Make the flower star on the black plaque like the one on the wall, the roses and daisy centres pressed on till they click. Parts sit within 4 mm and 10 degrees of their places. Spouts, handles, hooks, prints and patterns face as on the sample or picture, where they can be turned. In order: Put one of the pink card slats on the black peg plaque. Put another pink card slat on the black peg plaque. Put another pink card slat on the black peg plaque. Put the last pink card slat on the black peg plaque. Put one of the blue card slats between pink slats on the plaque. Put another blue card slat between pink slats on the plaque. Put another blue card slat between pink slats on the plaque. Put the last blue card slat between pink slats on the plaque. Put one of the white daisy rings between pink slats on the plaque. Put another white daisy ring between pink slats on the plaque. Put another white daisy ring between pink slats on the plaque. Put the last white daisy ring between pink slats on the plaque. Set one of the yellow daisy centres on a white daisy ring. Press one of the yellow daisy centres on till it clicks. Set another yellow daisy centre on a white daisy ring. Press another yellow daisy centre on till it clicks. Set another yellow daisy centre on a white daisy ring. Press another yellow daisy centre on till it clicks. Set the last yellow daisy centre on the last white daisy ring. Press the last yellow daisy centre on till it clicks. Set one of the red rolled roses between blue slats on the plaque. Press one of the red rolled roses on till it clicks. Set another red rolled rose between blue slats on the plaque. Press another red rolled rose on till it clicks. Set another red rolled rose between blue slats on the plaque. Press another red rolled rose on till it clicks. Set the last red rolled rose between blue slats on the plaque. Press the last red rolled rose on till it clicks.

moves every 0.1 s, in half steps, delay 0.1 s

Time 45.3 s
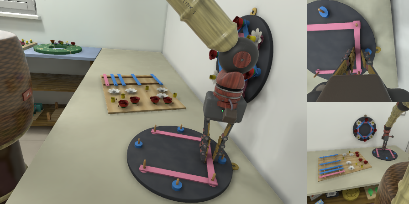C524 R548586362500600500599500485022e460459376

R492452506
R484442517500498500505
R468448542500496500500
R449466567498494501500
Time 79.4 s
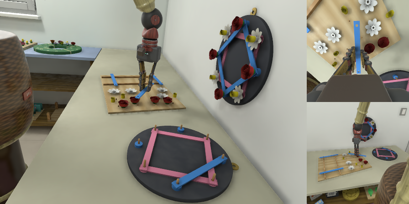C524 R497575447500600501594501465017e438422422

R527496387497530499500
R527496387500530500500
R527496387500530500500
R527498387497530499500
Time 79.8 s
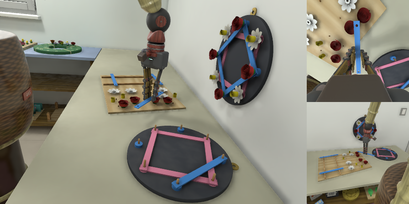C524 R503575423499600501584501446017e441422408

R527498387497530499500
R527496387497530499500
R526496389500528500500
R522502400500526500500
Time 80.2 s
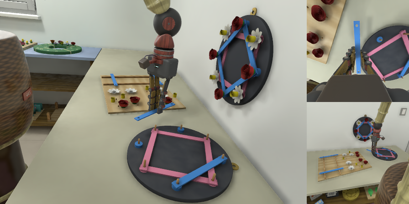C524 R509575399499600500570501428017e444424394

R521508415497522499500
R512512444497514499500
R505510475499508498500
R499506494
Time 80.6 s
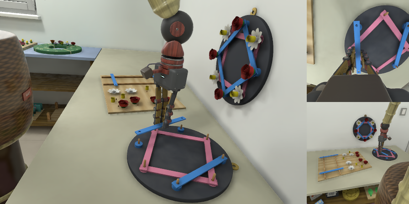C524 R514577383499600501559501419017e446428387

hold
hold
hold
hold
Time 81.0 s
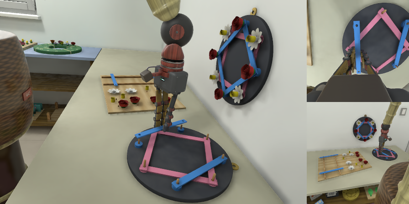C524 R514578383500600500559500419017e446428387

hold
R497496504
hold
hold
hold
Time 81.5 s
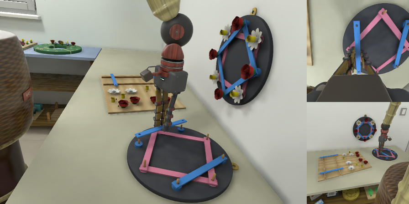C524 R514578383500600500559500419017e446428387

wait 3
R497502499
R496506497498498501500
R497508499
R498508501
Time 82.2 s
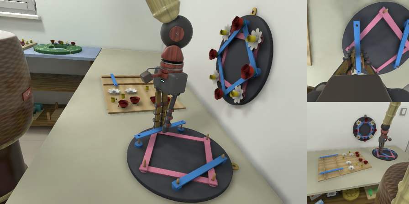C524 R513580383499600500559500419017e447429387

R496510502
R496512502
R497508499
R496504497
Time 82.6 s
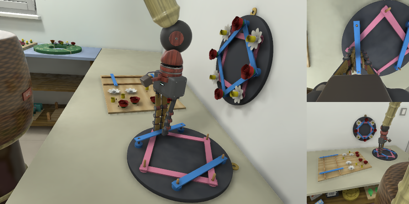C524 R513583383499600500559500420017e448431387

R499500498
R502498499
R500498500
R496500502
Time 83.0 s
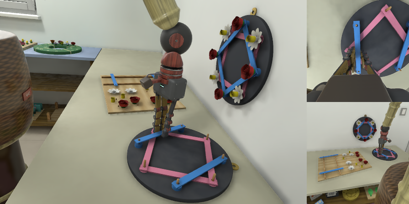C524 R514583383499600500559500419017e448432387

hold
hold
hold
R498502501501500497510
R498508501501500497505
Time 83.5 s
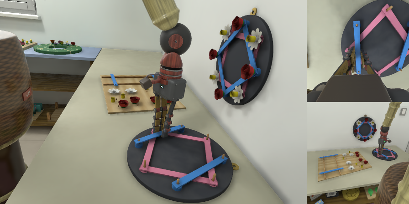C524 R513584383500600500559500420017e448432387

R497506499500500500500
hold
hold
hold
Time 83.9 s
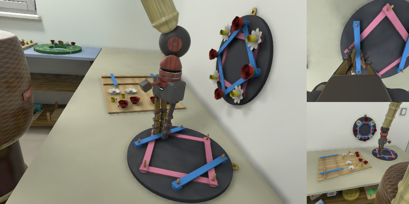C524 R513585383500600500559500419023e448433387

hold
hold
hold
hold
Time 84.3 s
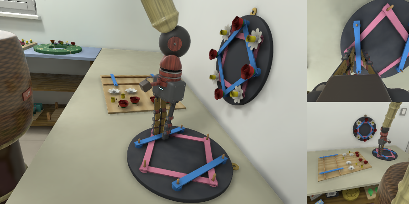C524 R513585383500600500559500420022e448433387

R498486501
R497472504
R498454514500496500500
R496448531500492500505
